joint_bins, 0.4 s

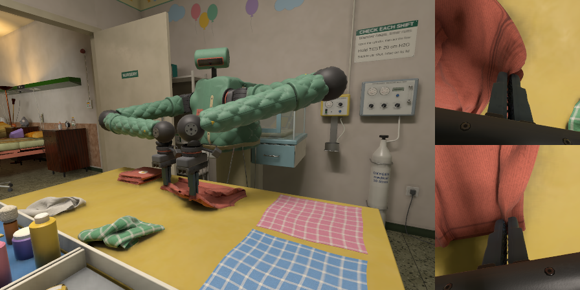R joints 81 8 -94 100 79 -86 -8, 626 221 853, 0 0 -100, 98 18 0, 4. L joints 104 69 -117 112 89 -75 143, 683 443 880, 0 0 -100, 98 18 0, 4. Torso joints 644. Base. Camera 1159 957 1143, -75 -64 -16, -65 76 -2

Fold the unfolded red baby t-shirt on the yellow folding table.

129 128 129 129 129 127 128 12 134 138 130 142 128 120 133 13 128 128 128 128
